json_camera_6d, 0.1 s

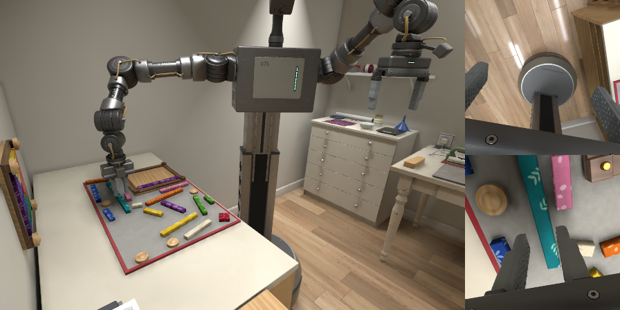R -445 145 983, -3 94 35, 79 -19 59, 30. L 430 -133 659, -3 94 35, -99 2 -12, 110. Base. Camera 562, 3 -94 -35
{"right": {"position": [-0.445, 0.145, 0.983], "rotation": [-0.618, -0.287, 0.732, 0.786, -0.194, 0.587], "gripper": 0.030}, "left": {"position": [0.430, -0.133, 0.659], "rotation": [0.118, 0.349, -0.930, -0.993, 0.017, -0.119], "gripper": 0.110}, "base": [0.000, 0.000, 0.000]}

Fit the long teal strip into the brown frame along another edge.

{"right": {"position": [-0.445, 0.173, 0.994], "rotation": [-0.618, -0.288, 0.731, 0.785, -0.195, 0.587], "gripper": 0.030}, "left": {"position": [0.430, -0.134, 0.659], "rotation": [0.118, 0.349, -0.930, -0.993, 0.017, -0.119], "gripper": 0.110}, "base": [0.000, 0.000, 0.000]}
